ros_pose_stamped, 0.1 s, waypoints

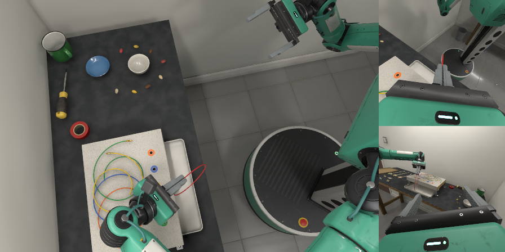R 486 -20 1074, 40 91 -7, 87 -36 34, 110. L 467 434 981, -23 -80 -56, -96 27 0, 1. Camera 391 508 1746, 17 -27 -95, -84 -54 0
right_pose: {position: {x: 0.4855, y: -0.0204, z: 1.0745}, orientation: {x: -0.535, y: -0.500, z: -0.626, w: 0.268}}
right_gripper: {position: 0.1100}
left_pose: {position: {x: 0.4669, y: 0.4337, z: 0.9806}, orientation: {x: 0.532, y: -0.704, z: 0.282, w: 0.377}}
left_gripper: {position: 0.0014}

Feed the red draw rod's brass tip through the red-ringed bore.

right_pose: {position: {x: 0.4857, y: -0.0207, z: 1.0743}, orientation: {x: -0.535, y: -0.500, z: -0.627, w: 0.268}}
left_pose: {position: {x: 0.4696, y: 0.4431, z: 0.9779}, orientation: {x: 0.519, y: -0.684, z: 0.306, w: 0.411}}
left_gripper: {position: 0.0001}
